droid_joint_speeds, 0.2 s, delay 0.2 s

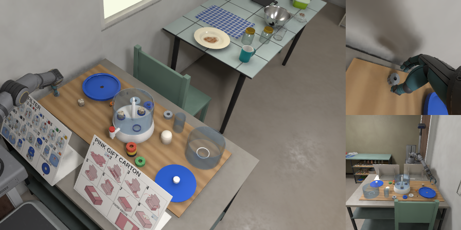R joints -16 73 10 52 30 31 -66, 600 291 50, 0 0 -100, 50 87 0, 50, tips 13 7 105, 20 69 105, 5 70 105. Torso joints 579. Base. Camera -43 -874 1317, 57 34 -75, 62 -78 11

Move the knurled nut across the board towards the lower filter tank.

[0.01, 0.07, 0.01, -0.06, 0.00, -0.01, -0.02, 0.49, 0.000, 0.011, -0.002, 0.000, -0.020, 0.000, 0.000, -0.009, -0.002, 0.000, 0.000, 0.000, 0.00]
